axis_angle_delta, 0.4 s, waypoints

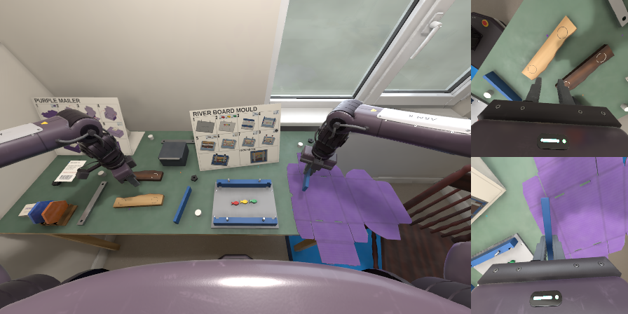R 479 -300 138, 0 0 -100, -37 -93 0, 11. L 442 407 134, 0 0 -100, 77 64 0, 32. Base. Head 0 52. Camera 131 0 689, 61 0 -79, 0 -100 0

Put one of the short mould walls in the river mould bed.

right position: -7.1 12.7 -2.7; rotation: 0.01 0.00 1.00 18.2; gripper: 0.0
left position: 0.0 0.1 0.0
base: 0.0 0.0 0.0
